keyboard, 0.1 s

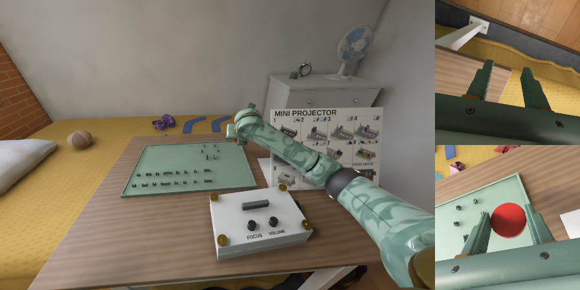R 88 349 558, -1 66 75, 100 6 -4, 48. L -399 352 42, 0 100 0, -98 0 -19, 40. Base. Head -27 35. Camera 1284, 0 57 82, 100 0 0

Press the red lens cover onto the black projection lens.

R> d2 s25 k3 e2 j6 x10 L> d24 w14 e6
